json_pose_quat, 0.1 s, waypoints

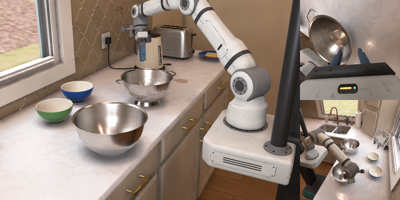R 616 -247 172, -21 29 -93, 54 -76 -36, 50. Camera -133 1269 654, 39 -84 -38, -90 -43 1
{"arm": {"position": [0.616, -0.247, 0.172], "rotation": [0.172, -0.937, -0.297, 0.057], "gripper": 0.050}}

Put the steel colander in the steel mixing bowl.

{"arm": {"position": [0.620, -0.245, 0.158], "rotation": [0.174, -0.935, -0.303, 0.056]}}
